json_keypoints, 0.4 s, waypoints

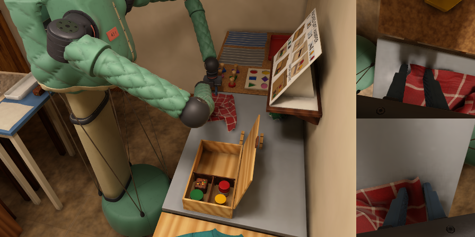R 493 174 13, 3 1 -100, -95 -31 -3, 26. L 494 424 13, 3 0 -100, 100 0 3, 26. Base. Camera 800 -1072 1129, -27 71 -65, 96 28 -10
{"right": {"points": [489.7, 173.4, 132.9, 515.0, 181.6, 13.6, 470.9, 166.9, 12.2]}, "left": {"points": [489.6, 423.8, 132.8, 516.9, 423.6, 13.7, 470.7, 423.8, 12.1]}, "base": [0.0, 0.0, 0.000]}

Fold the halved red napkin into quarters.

{"right": {"points": [498.1, 175.4, 131.4, 514.8, 181.7, 11.9, 487.9, 172.8, 11.1]}, "left": {"points": [499.0, 423.8, 131.2, 517.0, 423.6, 11.8, 489.0, 423.6, 10.8]}}
